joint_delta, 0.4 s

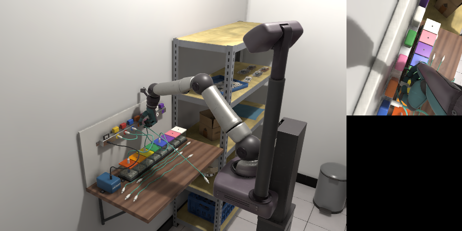R joints 10 50 -2 59 11 61 91, 718 -62 1068, 32 65 -69, -9 -71 -70, 0, tips 16 36 105, 19 56 107, 6 45 63, -10 43 56, -22 42 50. Torso joints 760. Base. Camera -328 1153 1854, 51 -76 -41, -83 -56 0

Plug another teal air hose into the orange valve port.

R497526498448499529510501t504520488i504481487m500500500r500500500l501500500 B500500500
